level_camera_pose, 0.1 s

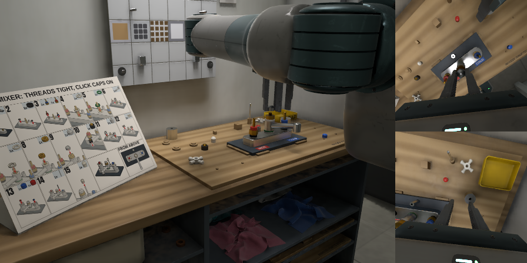R 339 298 1289, 0 100 0, 81 0 59, 45. L 250 254 1112, 0 100 0, 100 0 9, 25. Base. Camera 398, 0 29 96, 100 0 0
R585574572500600500581500559045 L562563528500600500600500509025 B500500500

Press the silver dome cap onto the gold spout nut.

L562564528500600500600500509001
